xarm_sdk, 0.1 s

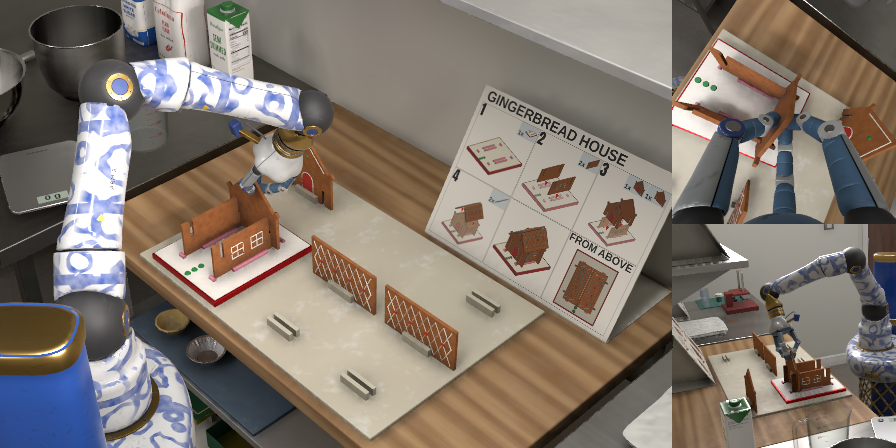R 503 -186 143, 35 44 -82, 74 -67 -5, 2, tips 0 -13 146, 7 5 145, -5 4 145. Base. Camera -1065 -438 1256, 79 6 -61, 6 -100 -2
arm.set_servo_cartesian([503.0, -186.0, 143.3, -176.5, -34.3, 45.6])
arm.set_gripper_position(15)
arm.move_thumb(0.0, -12.7, 146.3)
arm.move_index(6.9, 4.7, 144.9)
arm.move_middle(-4.9, 4.5, 145.5)
base.move(0.0, 0.0, 0.0)

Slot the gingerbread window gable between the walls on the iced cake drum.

arm.set_servo_cartesian([503.1, -186.0, 138.1, -176.5, -34.3, 45.6])
arm.set_gripper_position(0)
arm.move_thumb(0.0, -2.0, 141.1)
arm.move_index(-3.1, -1.4, 138.8)
arm.move_middle(6.0, -3.6, 137.6)
